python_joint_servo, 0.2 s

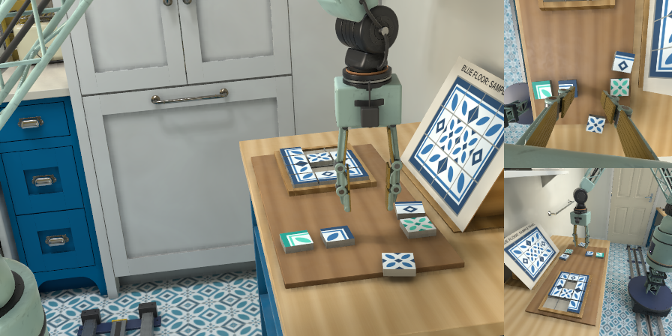R joints -22 40 105 1 35 -59, 733 291 103, 0 1 -100, 98 -18 0, 69. Torso joints 153. Camera 420 -867 667, 7 92 -38, 99 -11 -8
arm.servo_j([-0.386, 0.696, 1.834, 0.023, 0.604, -1.022])
arm.gripper.move(0.069)
torso.move(0.153)

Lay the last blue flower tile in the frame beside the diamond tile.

arm.servo_j([-0.324, 0.688, 1.855, -0.007, 0.594, -1.033])
